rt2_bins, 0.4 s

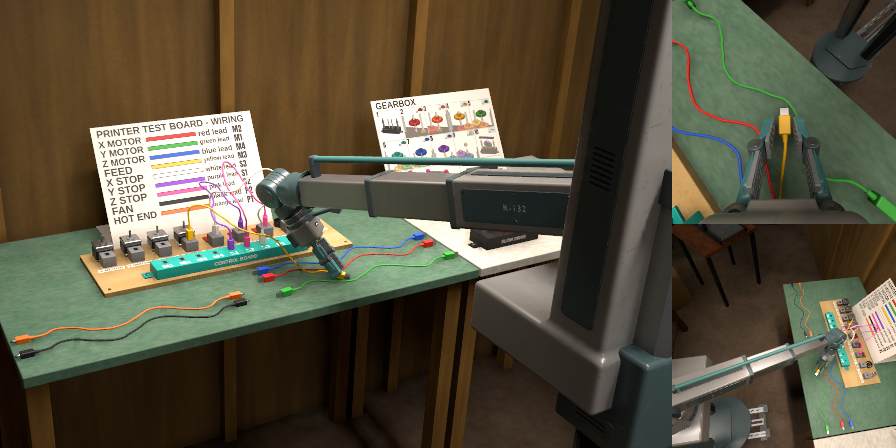R 704 153 827, -41 -48 -78, -76 65 0, 24. Base. Camera -798 1046 1691, 79 -47 -40, -49 -87 4

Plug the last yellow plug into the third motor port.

0 128 129 127 124 130 138 207 128 128 128
